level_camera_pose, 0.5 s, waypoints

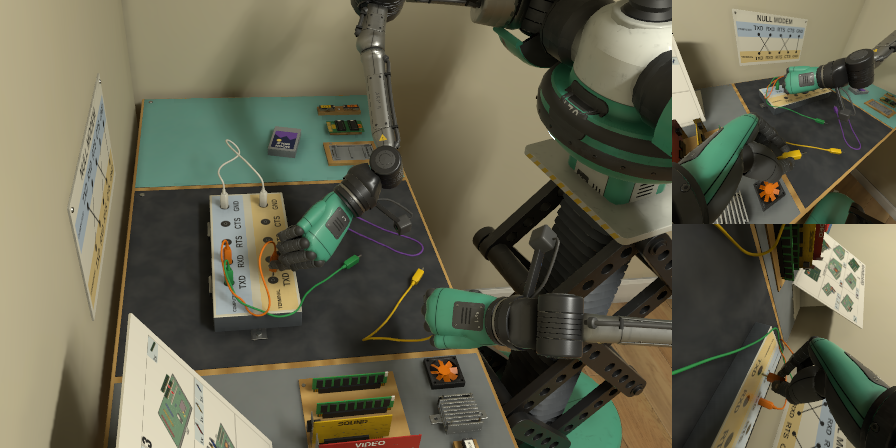R -43 729 814, -79 59 15, -14 7 -99, 0, tips 18 36 125, 16 56 127, 7 45 63, -10 42 56, -22 42 51. L 200 692 689, 7 73 68, 100 -1 -10, 0, tips 16 -36 124, 16 -58 126, 7 -45 63, -10 -43 55, -22 -42 51. Base. Camera 1629, 4 63 78, 100 -7 0
R489682454421559515486507401000t500500500i500500500m500500500r500500500l500500500 L550673422507573568600499490000t500500500i500500500m500500500r500500500l500500500 B500500500

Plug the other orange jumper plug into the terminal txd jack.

R489682454420558516486507401000t500517495i502486495m500500499r500501499 L550673422507573568600500490000t500488496i502513495l501501501
